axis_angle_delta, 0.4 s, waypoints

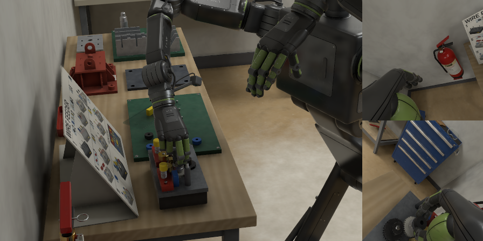R 465 -84 967, 1 0 -100, 21 98 1, 18, tips 15 30 124, 24 62 125, 7 65 126, -10 43 56, -22 42 51. L 403 211 1278, 0 0 -100, -100 0 0, 96, tips 15 12 123, 21 -106 124, 4 -106 125, -13 -107 122, -28 -104 102. Base. Camera 1109 1028 1766, -45 -76 -47, -85 53 -4

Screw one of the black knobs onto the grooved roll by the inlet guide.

right position: 0.0 -0.1 0.0; rotation: -0.05 -0.01 1.00 12.5; gripper: 2.3; thumb: 0.0 -0.3 0.0; index: 0.0 0.3 0.0; middle: 0.0 0.3 0.0; ring: 0.0 0.0 0.0; little: 0.0 0.0 0.0
left position: 0.0 0.0 0.0
base: 0.0 0.0 0.0
